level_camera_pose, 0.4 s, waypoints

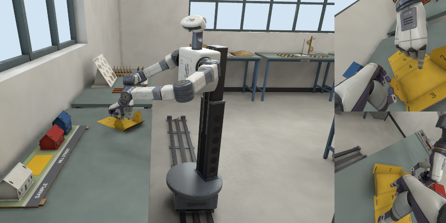R -245 619 1564, -18 98 12, 19 15 -97, 60, tips 15 -6 124, 16 95 127, 6 43 75, -10 41 66, -21 39 60. L -287 603 1423, -5 100 3, 80 5 -59, 5, tips 17 -32 106, 18 -61 108, 7 -43 74, -10 -40 66, -22 -39 60. Base. Camera 673, 1 36 93, 100 -2 0
R439655641482598512519515403060t500500500i500500500m500500500r500500500l500500500 L428651606495600503580505441005t500500500i500500500m500500500r500500500l500500500 B500500500

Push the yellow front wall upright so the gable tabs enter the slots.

R446654640480596517497517402059t500501500i501505499 L428654606497600502580504440000t502496500i500501501m500500499
